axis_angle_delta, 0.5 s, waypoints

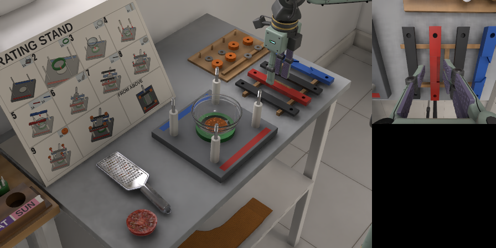R 596 14 58, 0 0 -100, 28 -96 0, 37. Base. Camera -204 772 882, 63 -38 -68, -51 -86 0

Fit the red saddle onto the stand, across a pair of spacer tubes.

position: 0.2 -0.1 -2.7; rotation: -0.36 -0.49 0.79 0.2
base: 0.0 0.0 0.0
